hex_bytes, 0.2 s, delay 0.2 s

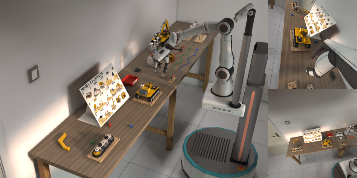R 209 1328 2405, -1 100 0, -90 0 -45, 30, tips 22 27 177, 22 96 178, 9 62 106, -14 57 94, -30 55 84. Base. Camera 1447, 0 53 85, 100 0 0

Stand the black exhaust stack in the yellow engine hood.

7DE61D8428107F8839D8680184F80180580580B7F47FE7FF80080E8017FC80180E800800800
